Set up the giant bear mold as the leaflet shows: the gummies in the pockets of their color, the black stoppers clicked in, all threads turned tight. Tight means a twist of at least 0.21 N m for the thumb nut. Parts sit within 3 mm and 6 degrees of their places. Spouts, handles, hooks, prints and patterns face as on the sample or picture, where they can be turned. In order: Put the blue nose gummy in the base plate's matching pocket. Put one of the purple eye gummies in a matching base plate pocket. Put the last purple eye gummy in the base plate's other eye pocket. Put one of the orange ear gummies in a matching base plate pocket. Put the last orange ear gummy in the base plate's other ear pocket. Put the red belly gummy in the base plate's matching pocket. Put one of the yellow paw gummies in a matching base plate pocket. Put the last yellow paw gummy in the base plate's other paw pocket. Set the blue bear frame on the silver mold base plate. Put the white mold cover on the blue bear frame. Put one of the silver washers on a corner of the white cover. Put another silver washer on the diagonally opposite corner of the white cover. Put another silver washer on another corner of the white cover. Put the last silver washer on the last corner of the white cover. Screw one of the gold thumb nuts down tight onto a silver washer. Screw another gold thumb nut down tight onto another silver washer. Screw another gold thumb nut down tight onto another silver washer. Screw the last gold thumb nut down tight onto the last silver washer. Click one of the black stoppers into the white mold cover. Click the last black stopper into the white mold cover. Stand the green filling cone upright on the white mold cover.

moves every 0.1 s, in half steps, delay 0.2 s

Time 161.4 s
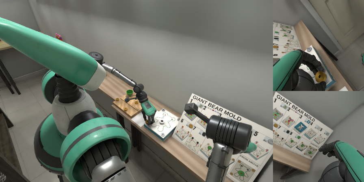C537 R561611315500600500583500555096t515488623i521606624m504606625r487607622l472604602e512626254 L510686415500600500459500591021t515470624i524434625m506435625r490458556l478459551e430608470

L500500500500614500500
L499500499500616500500e591510451
L499498499500618500500
L499498499500618500500
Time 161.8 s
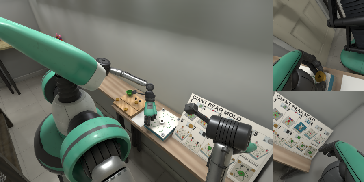C537 R561611315500600500583500555096t515488623i521606624m504606625r487607622l472604602e512626254 L510686415500600500526500596021t515471624i523434625m506436625r490457556l478458551e445614463

L499500499501616501500t500493498m500504498e580488437
L500498500503588500500t500491497i500504499m500504498
L499498501503544500500t500490497
Lt500489497i499505499m500505498
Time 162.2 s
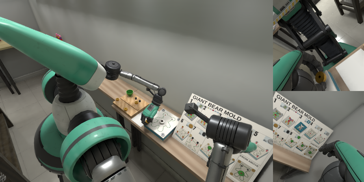C537 R561611315500600500583500555096t515488623i521606624m504606625r487607622l472604602e512626254 L510687415500600499585500552020t515471624i523435625m506436625r490457556l478458551e460612452

Lt500492498i499504499m500504499
L499498501t500493498i499503499
L499498501500502500500t500494499i500502500m500503499
L499498501500504500500t500498500i500501500m500501500
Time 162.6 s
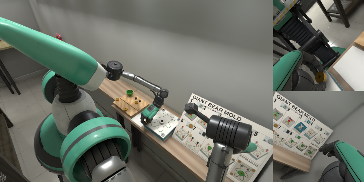C537 R561611315500600500583500555096t515488623i521606624m504606625r487607622l472604602e512626254 L510687415500600500588500548020t515471624i523435625m506436625r490457556l478458551e461612451

L499498501500496500500t500501500i500499500m500499500
L499498501500456500500m500498500e479498521
L499500501500414500500t500502500i500498500m500498500
L500500503500388500500e429500558
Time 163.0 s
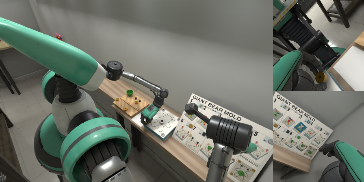C537 R561611315500600500583500555096t515488623i521606624m504606625r487607622l472604602e512626254 L510686415500600500578500562024t514473624i523434625m506435625r490457556l478458551e459612452

L499500501500382500500i501500500
L499498501499382499500i500501500e409492560
L497500500499382499500m500500499
L499500501499382499500e411476544
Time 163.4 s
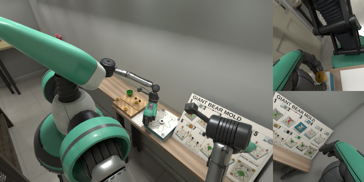C537 R561611315500600500583500555096t515488623i521606624m504606625r487607622l472604602e512626254 L510687415500600500510500600025t515474624i524433625m506433626r490457556l478458551e444612464

L500496500499388499500
L500496500499408499500e454452520
L500498500499426499500
L500498500500438497500m500501500
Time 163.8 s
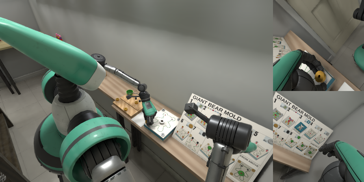C537 R561611315500600500583500555096t515488623i521606624m504606625r487607622l472604602e512626254 L510686415499600500447499585026t515474624i524433625m506433625r490457556l478458551e430606471

L499500499500440500500e491474502
L497500497499440501500e478510506
L499500499500438500500e471542507
L499500501501436499500
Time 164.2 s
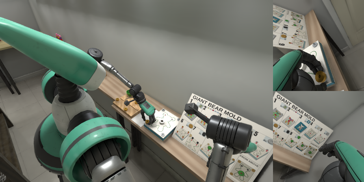C537 R561611315500600500583500555096t515488623i521606624m504606625r487607622l472604602e512626254 L509687415499600499414499551026t515474624i524433625m506433625r490457556l478458551e427601472

L500500503501426499500
L501500501500408500500
L501500501501394499500e532550485
L501498499500386497500
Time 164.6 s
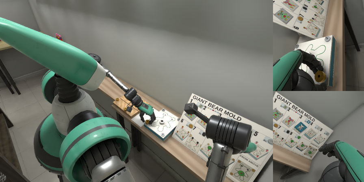C537 R561611315500600500583500555096t515488623i521606624m504606625r487607622l472604602e512626254 L509687415499600499400499507026t515474624i524433625m506433625r490457556l478458551e425611471

L501498499501384499500
L501500499500382500500e585554451
L501500499501384501500t500496500i500499500m500503500r500503510l501503508
L501500499501384501500t501495499i500501500m500501500e582548435
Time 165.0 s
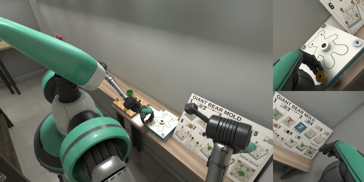C537 R561611315500600500583500555096t515488623i521606624m504606625r487607622l472604602e512626254 L510686415500600498425499434025t515474624i524433625m506433625r490457556l478458551e437622465

L500500497501404501500t501491498i500503499m500503499r500501506l501501505e568528444
L500500497501442501500t502489497i499505499m500503499r500499498l500499498
L501500499501496501500r500500497l501500497e514484498
L501500501501556501500t503490498i499505499m500503499r500500497l501500498e480460531
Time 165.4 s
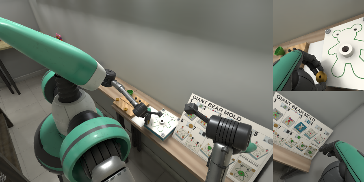C537 R561611315500600500583500555096t515488623i521606624m504606625r487607622l472604602e512626254 L510686415501600499481499402020t514470624i523434625m506436624r490459563l479460556e449629455

L500500503501598501500m500503499r500500497l500499498
L500500503499614501500l500500498
L500500500499618501500r500500497l500500498
L500500500500618500500t501490497r500499497l500499498
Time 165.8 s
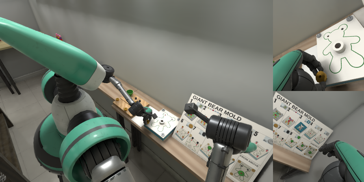C537 R561611315500600500583500555096t515488623i521606624m504606625r487607622l472604602e512626254 L510687415500600499433500426020t515470624i523434625m506437624r490459560l479460554e441620463

L500500500500620500500
L499502499499620501500e440448526
L499500499499610501500t500491498r499499499l500499499
L499500499497590500500
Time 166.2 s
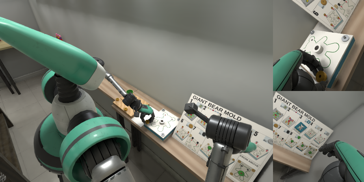C537 R561611315500600500583500555096t515488623i521606624m504606625r487607622l472604602e512626254 L510687415499600500400499498019t515469624i523434625m506436624r491459557l479459552e426612471

L499500499497574500500e511448501
L499500499497566500500
L500500500499562499500
L501498499500560500500e509514498
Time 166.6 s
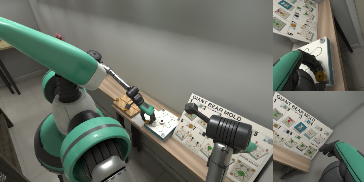C537 R561611315500600500583500555096t515488623i521606624m504606625r487607622l472604602e512626254 L510687415499600500414499552019t513469624i523434625m506436624r490458557l478458551e427601472

L500500500500560500500e503550497
L499500499500562500500e502562496
L499500499500578500500
L499500499500596500500
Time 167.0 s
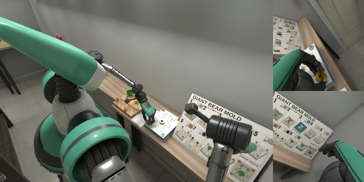C537 R561611315500600500583500555096t515488623i521606624m504606625r487607622l472604602e512626254 L510686415500600500443500582019t514470624i523434625m506436624r490458557l478458551e429607471

L499500499499610501500
L499500499500616500500e586518458
L499500499500618500500t503492498m500504499r500499499
L497498500500618500500e591500443
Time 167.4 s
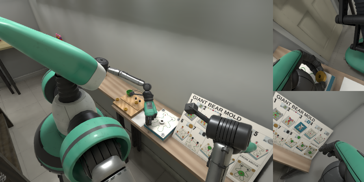C537 R561611315500600500583500555096t515488623i521606624m504606625r487607622l472604602e512626254 L510686415501600500521500598020t513470624i523434625m506436624r490458557l478458551e441614465

L497500500501616501500
L499500501503614500500t501490497i500506499e577482439
L499498501503580500500
L497498503503538500500i500506499
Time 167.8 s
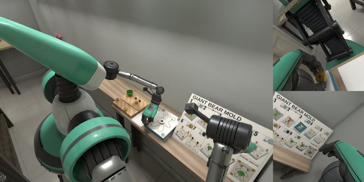C537 R561611315500600500583500555096t515488623i521606624m504606625r487607622l472604602e512626254 L510687415500600499579501561019t515470624i523435625m506438624r490457556l478458551e458614453

hold
hold
hold
Lt501493498i499503499m500502499
